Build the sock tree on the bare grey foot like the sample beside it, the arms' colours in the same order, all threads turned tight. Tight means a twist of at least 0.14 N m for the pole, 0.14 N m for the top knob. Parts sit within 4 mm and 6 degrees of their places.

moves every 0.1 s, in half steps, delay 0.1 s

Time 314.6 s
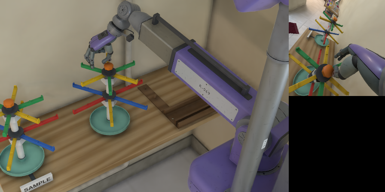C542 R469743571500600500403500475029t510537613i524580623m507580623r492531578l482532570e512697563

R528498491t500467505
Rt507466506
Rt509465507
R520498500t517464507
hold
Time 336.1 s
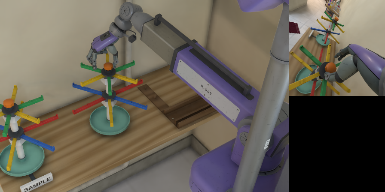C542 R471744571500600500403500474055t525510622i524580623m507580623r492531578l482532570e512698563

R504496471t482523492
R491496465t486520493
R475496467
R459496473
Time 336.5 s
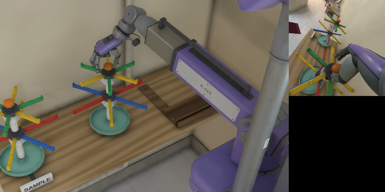C542 R473744566500600500403500474050t505515621i524580623m507580623r492531578l482532570e516698558

R447496485t501522493
R442498498t504526492
R447500516t505532492
R456500526t502536491
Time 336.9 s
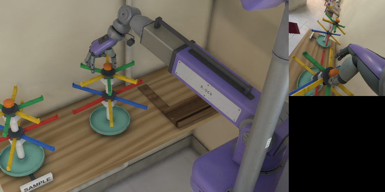C542 R469744566501600500403501475067t511498623i524580623m507580623r492531578l482532570e511697557

R473502532t497540490
R489502530t492542489
R504502521
R513500510
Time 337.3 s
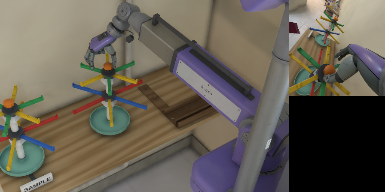C542 R469744571501600500403501475063t526502623i524580623m507580623r492531578l482532570e509698563

R516500494t484534489
R514498482t483529489
R513496486t484526490
R510496498t489522491
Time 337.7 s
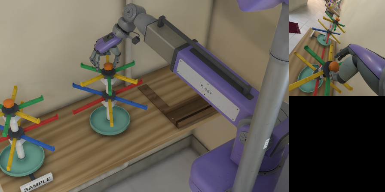C542 R474745569500600500403500474046t513519620i524580623m507580623r492531578l482532570e515698561

R507496503500496500500t493518492
R505496504500492500500t496515495
Rt497511496
R499496502t497508498
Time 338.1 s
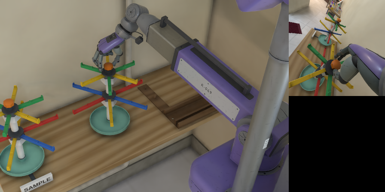C542 R476745569500600500404500471038t507527617i524580623m507580623r492531578l482532570e518698562

Rt498506499
Rt499504500
Rt500502501
Rt501500502
Rt503498502
Rt504497502
R500498500t505495502
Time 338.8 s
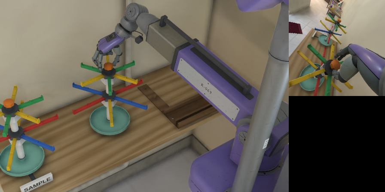C542 R476744569500600500404500471041t508524620i524580623m507580623r492531578l482532570e517698562

R491496496t505494501
R482494492t504494501
R485494480t502495500
R488496468t502499500
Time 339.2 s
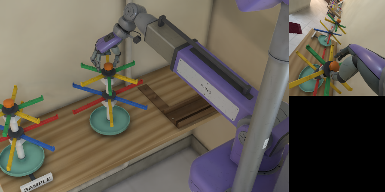C542 R473744569500600500404500471049t514516622i524580623m507580623r492531578l482532570e515698562

R482498466
R471498472t506505499
R459498484t509510498
R453500497499502502500t511516498
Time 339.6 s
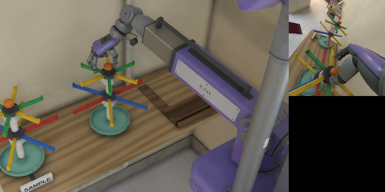C542 R471744565501600501404501471062t508503623i524580623m507580623r492531578l482532570e513697558

R458500512t510523497
R464500521t506531495
R481500529t501535494
R497500527t494536494
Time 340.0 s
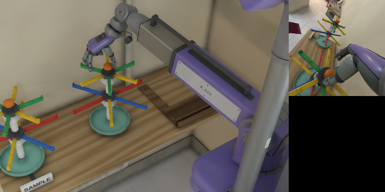C542 R467744568501600500404501472074t525492623i524580623m507580623r492531578l482532570e508697561

R510500517499502502500t490535494
R519498506t486532494
R521498492t484528494
R518498480t484523494
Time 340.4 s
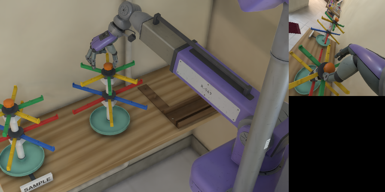C542 R470744571500600500404500472058t529508622i524580623m507580623r492531578l482532570e512698564

R505496469t485519495
R492496464500502500500t488516495
R476496465
R460496471
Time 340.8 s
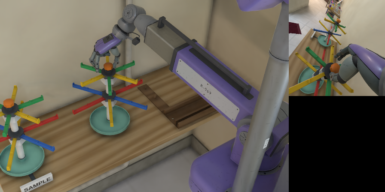C542 R473744567500600500404500473051t510514621i524580623m507580623r492531578l482532570e515698559

R450496484t503519495
R444498497t506523494
R448500514t506528494
R458502525t502533493
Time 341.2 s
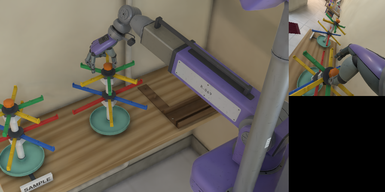C542 R469744566501600500403501474067t511498623i524580623m507580623r492531578l482532570e510697558

R475502531t497537492
R491502529t491539492
R506500520t489538492
R516500509t485535492
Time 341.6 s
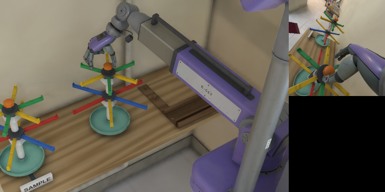C542 R468744570501600500403501474066t528499623i524580623m507580623r492531578l482532570e509698563

R518500495t483531492
R515498481t482526493
R503498469t482523493
R490496465t486520493
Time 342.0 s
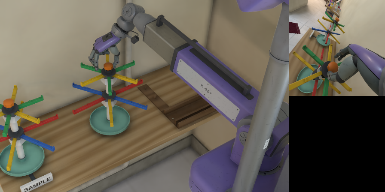C542 R473744569500600500404500474050t518515621i524580623m507580623r492531578l482532570e515698562

R475496467
R459496473t498520494
R447496485
R442498498t504527493
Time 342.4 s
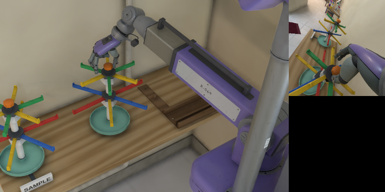C542 R472744565501600500403501474057t503509622i524580623m507580623r492531578l482532570e514698557

R448500514t505532492
R456502526t503537491
R494502499500500500500t498534493i500512499m500513500 B500500500
R497502488t490528495i500513499
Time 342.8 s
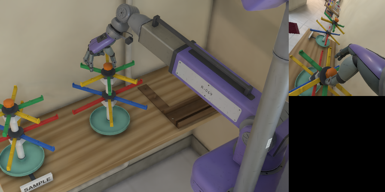C542 R467744568501600500403501475070t519495623i524580623m507580623r492531578l482532570e509698561

R489502491t491525494
Rt496522494
Rt495522495
hold
